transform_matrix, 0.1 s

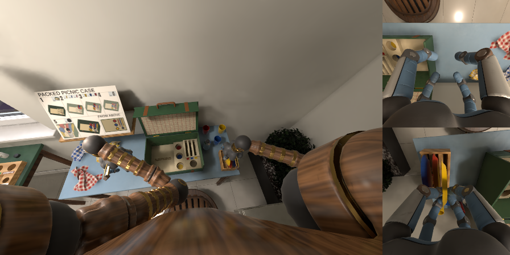R 401 -313 209, 17 -1 -99, 74 66 12, 7, tips 0 -13 178, 14 1 178, 1 13 178, -11 -1 178. L 389 375 298, 0 0 -100, -71 71 0, 65, tips 0 42 179, 42 0 179, 0 -42 179, -42 0 179. Base. Camera 103 -12 1083, 53 -7 -84, -13 -99 0
right matrix: -0.647 0.743 0.171 0.401 0.753 0.658 -0.009 -0.313 -0.119 0.123 -0.985 0.209; gripper: 0.007; thumb: 0.000 -0.013 0.178; index: 0.014 0.001 0.178; middle: 0.001 0.013 0.178; ring: -0.011 -0.001 0.178
left matrix: -0.705 -0.709 -0.002 0.389 -0.709 0.705 0.005 0.375 -0.002 0.005 -1.000 0.298; gripper: 0.065; thumb: 0.000 0.042 0.179; index: 0.042 0.000 0.179; middle: 0.000 -0.042 0.179; ring: -0.042 0.000 0.179
base: 0.000 0.000 0.000

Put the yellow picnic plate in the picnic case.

right matrix: -0.648 0.743 0.170 0.401 0.753 0.658 -0.009 -0.312 -0.119 0.122 -0.985 0.227; gripper: 0.000; thumb: 0.000 -0.008 0.174; index: 0.006 -0.003 0.174; middle: -0.003 0.003 0.172; ring: -0.002 0.003 0.173
left matrix: -0.705 -0.709 -0.002 0.389 -0.709 0.705 0.004 0.375 -0.001 0.004 -1.000 0.298; middle: 0.000 -0.043 0.179; ring: -0.043 0.000 0.179
